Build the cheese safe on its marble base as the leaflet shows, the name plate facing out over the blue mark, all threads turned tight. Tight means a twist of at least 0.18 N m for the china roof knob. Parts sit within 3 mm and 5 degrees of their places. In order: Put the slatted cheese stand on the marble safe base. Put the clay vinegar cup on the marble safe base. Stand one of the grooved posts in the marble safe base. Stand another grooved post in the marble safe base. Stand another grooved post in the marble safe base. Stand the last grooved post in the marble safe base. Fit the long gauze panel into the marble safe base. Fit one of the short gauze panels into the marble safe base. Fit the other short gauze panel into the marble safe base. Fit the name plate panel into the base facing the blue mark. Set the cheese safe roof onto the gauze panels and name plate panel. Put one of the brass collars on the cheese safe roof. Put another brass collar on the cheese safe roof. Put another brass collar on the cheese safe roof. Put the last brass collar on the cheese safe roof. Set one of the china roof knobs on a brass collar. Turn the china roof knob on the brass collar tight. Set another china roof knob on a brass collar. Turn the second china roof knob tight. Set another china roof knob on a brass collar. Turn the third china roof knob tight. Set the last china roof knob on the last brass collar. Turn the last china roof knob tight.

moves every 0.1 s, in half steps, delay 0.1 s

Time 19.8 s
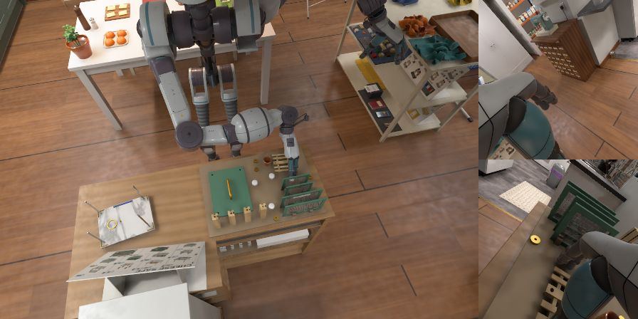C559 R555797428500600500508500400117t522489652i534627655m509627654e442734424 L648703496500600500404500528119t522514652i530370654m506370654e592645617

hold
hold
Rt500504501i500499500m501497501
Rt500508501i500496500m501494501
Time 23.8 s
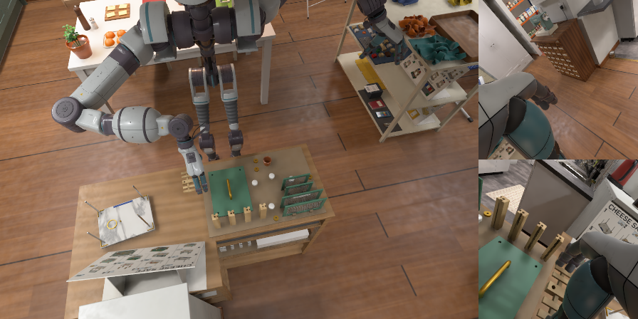C559 R447763390500600498522499403095t522501654i534617655m509617654e327706438 L647703496500600500404500528119t522514652i530370654m506370654e592645616

R380478458500496500500
R380474458500496500500e426458582
R379474456500496500500e435458581
R379476456500496500500e445462575
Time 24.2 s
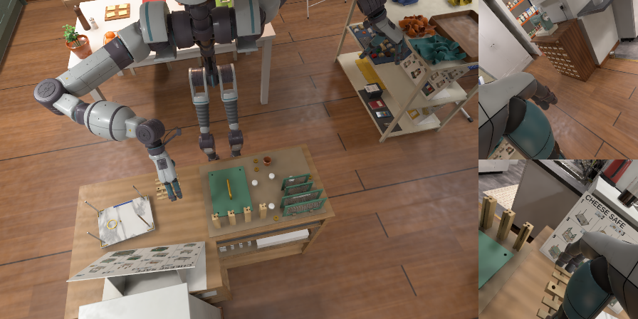C559 R422758381500600499526499403095t522501654i534617655m509617654e309698456 L647703496500600500404500528119t522514652i530370654m506370654e592645617

R380482458502494499500
R379482456500494500500
R378488455500496500500
R381500455500496500500
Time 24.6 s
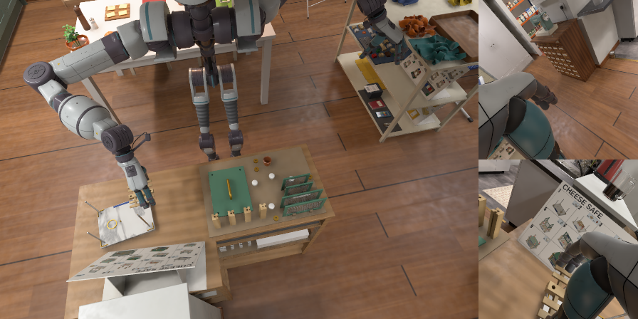C559 R396754372500600499530499405095t522501654i534617655m509617654e299691471 L648703496500600500404500528119t522514652i530370654m506370654e592645617

R390522460
R406546466498498501500e487494528
R435582476498498501500
R464610486
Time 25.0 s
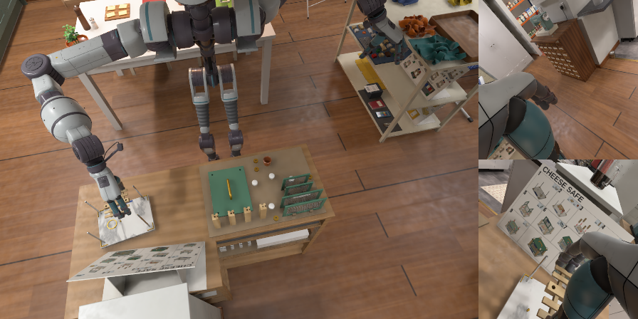C559 R373758363500600499532499405095t522501654i534617655m509617654e295689480 L647703496500600500404500528119t522514652i530370654m506370654e592645617

R482620495t501511500m499494500
R488608497500500500500
R492584497
R495558498
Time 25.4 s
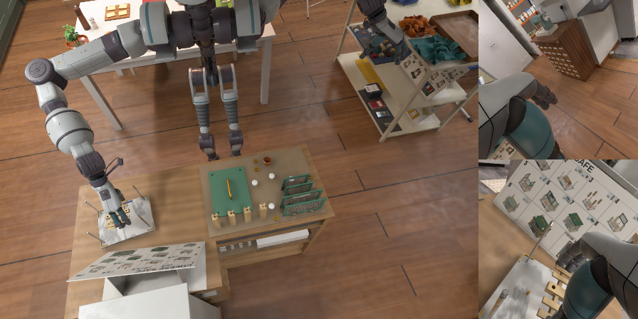C559 R367781361500600499533499406095t522501653i534617655m508617654e296695478 L648703496500600500404500528119t522514652i530370654m506370654e592645616

R500528500
hold
R501500502
hold
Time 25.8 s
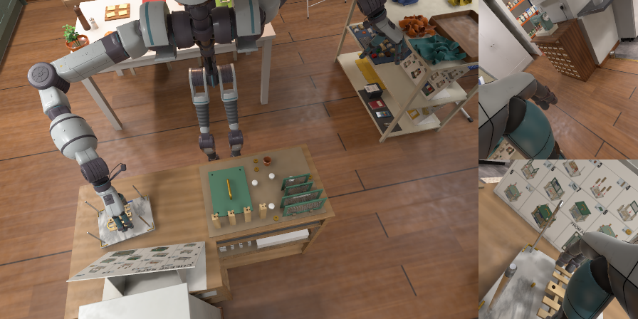C559 R366789361500600499533499406095t522501653i534617655m508617654e297697477 L647703496500600500404500528119t522514652i530370654m506370654e592645617

R503500501
R515500504498498501500
R529502508498496501500
R534502510496496502500e505498491
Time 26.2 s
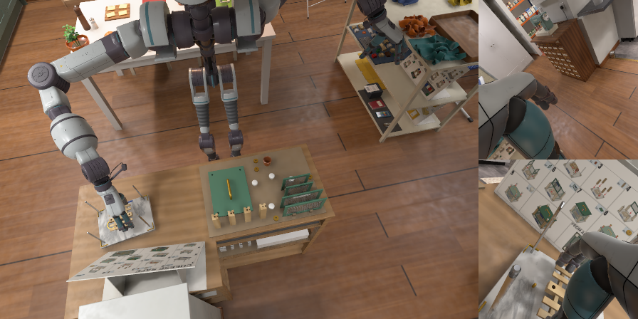C559 R367789361500600498534498406095t522501653i534617655m508617654e297698477 L647703496500600500404500528119t522514652i530370654m506370654e592645617

R531500509e505500491
R520498506498498501500
hold
hold
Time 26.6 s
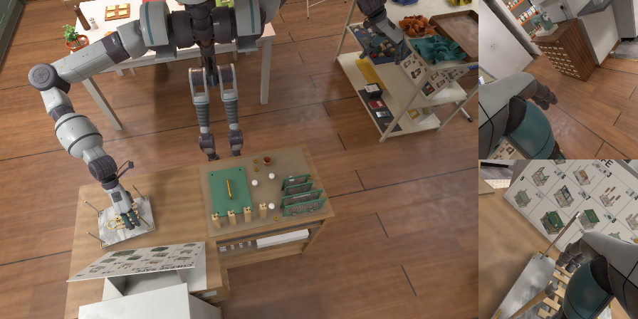C559 R373789363499600497536497407095t522501653i534617655m508617654e297698476 L648703496500600500404500528119t522514652i530370654m506370654e592645616

hold
R499510498
R499518498
R500518500
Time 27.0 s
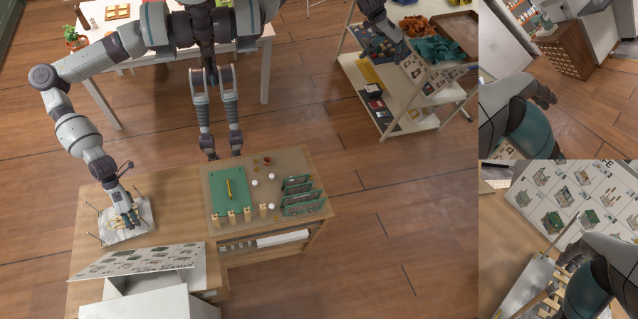C559 R373790363499600496536497407095t522501653i534617655m508617654e298698475 L647703496500600500404500528119t522514652i530370654m506370654e592645616

R500514500
R500516500
R500518500
hold
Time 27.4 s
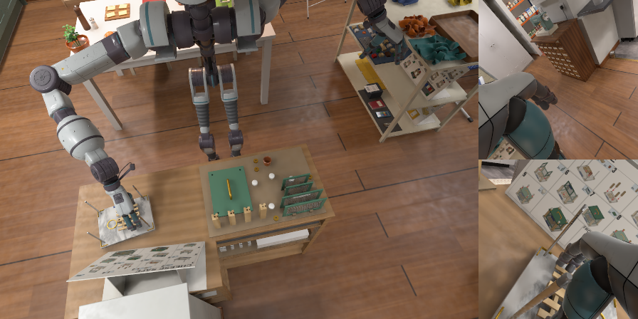C559 R373793363499600497536497407095t522501653i534617655m508617654e298700475 L648703496500600500404500528119t522514652i530370654m506370654e592645616

hold
hold
R498502501t499508501i500497500m500496500
Rt500503500i500499500m500499500
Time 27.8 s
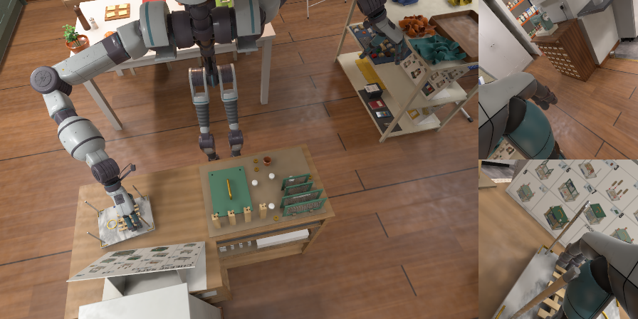C559 R373795363499600497536497407095t522501653i534617655m508617654e298700474 L648703496500600500404500528119t522514652i530370654m506370654e592645617

Rt500499500i500501500m500501500
hold
Rt500499500i500501500m500501500
R500500500t500499500m500501500
R500486500t500497500i500503500m500503500
